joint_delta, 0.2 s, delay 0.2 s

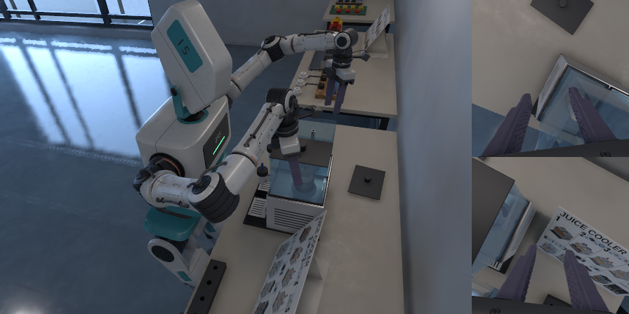R joints 119 26 -83 100 110 -97 58, 418 -60 1134, 19 7 -98, 33 -94 0, 42. L joints 131 53 -113 76 115 -108 -122, 467 377 1120, -6 -5 -100, 59 -81 0, 56. Torso joints 340. Base. Camera 535 -789 1809, -30 71 -63, 94 34 -6

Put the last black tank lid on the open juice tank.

R493577480522506472527500 L452482480393496530576500 B500500500
